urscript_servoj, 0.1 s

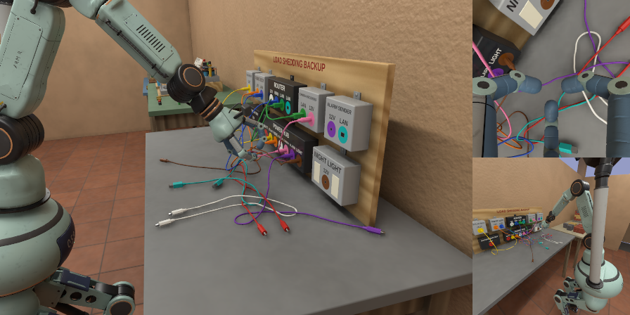R joints 10 11 116 134 -1 29, 554 -108 129, 64 -15 -75, -76 -19 -62, 27, tips 0 -21 133, 19 11 133, -19 11 133. Torso joints 171. Base. Camera 319 -869 424, 22 91 -35, 97 -25 -4
servoj([0.1732, 0.1996, 2.0199, 2.3372, -0.0185, 0.5065])
rq_move(206)
set_thumb([0.000, -0.021, 0.133])
set_index([0.019, 0.011, 0.133])
set_middle([-0.019, 0.011, 0.133])
set_torso([0.171])
set_base([0.000, 0.000, 0.0000])

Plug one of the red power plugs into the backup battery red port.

servoj([0.1595, 0.2769, 1.8764, 2.4316, -0.2890, 0.2590])
set_thumb([0.000, -0.022, 0.133])
set_base([0.000, 0.000, -0.0001])
